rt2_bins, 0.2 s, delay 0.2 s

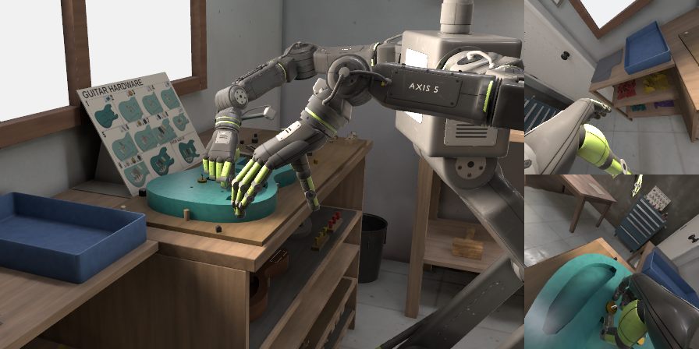R 511 -67 51, -1 0 -100, 21 98 0, 13, tips 17 27 106, 17 67 107, 6 43 71, -10 41 64, -22 39 57. L 419 420 184, 0 0 -100, -99 -11 0, 96, tips 15 12 123, 21 -106 124, 4 -106 125, -13 -107 122, -28 -104 102. Base. Camera 468 1281 496, -3 -96 -29, -100 3 1

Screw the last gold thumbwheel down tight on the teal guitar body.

0 127 128 128 128 128 215 219 128 128 128 128 128 128 128 128 129 128 128 128 128 128 128 128 128 128 128 128 128 0 128 128 128 128 128 128 128 128 128 128 128 128 128 128 128 128 128 128
